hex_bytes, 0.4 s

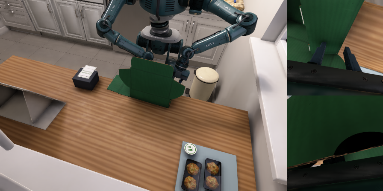R -25 791 755, -34 81 -49, 82 0 -57, 2. L 177 708 686, -29 89 -35, 93 17 -34, 45. Base. Camera 1621, 2 75 66, 100 -3 0

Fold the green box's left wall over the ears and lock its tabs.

7FB7FE7FB817800801DAA843801A8C6C37B789E97B800800800
